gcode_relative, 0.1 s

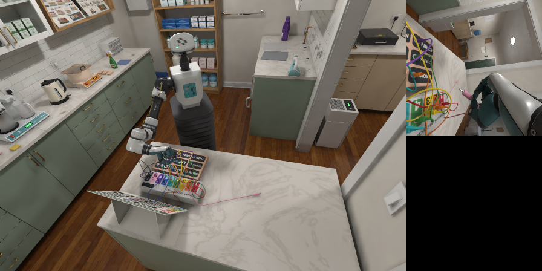R 598 -217 1098, 63 38 -68, -24 92 30, 0, tips 17 38 107, 19 53 108, 7 45 63, -10 43 56, -22 42 50. Base. Camera 1298 -150 1898, -73 12 -68, 24 97 -9

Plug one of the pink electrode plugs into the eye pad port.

G91 G1 X-17.9 Y-4.7 Z-2.6 A-2.2 B-1.4 C2.8 S0.0
